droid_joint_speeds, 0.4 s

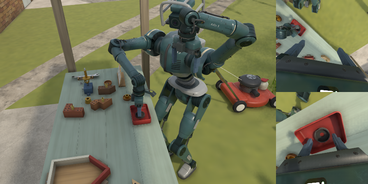R joints 102 4 -109 90 -78 72 -56, 413 50 47, 0 0 -100, 67 75 0, 66. L joints -8 140 37 86 141 -109 26, 355 311 434, 0 0 -100, 0 100 0, 110. Torso joints 373. Base. Camera 1059 878 919, -50 -65 -57, -77 63 -4

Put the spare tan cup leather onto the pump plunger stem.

[0.28, 0.46, 0.10, 0.32, 0.18, 0.18, -0.17, 0.31, 0.00, 0.00, 0.00, 0.00, 0.00, 0.00, 0.00, 0.00, 0.001, 0.000, 0.000, 0.000]
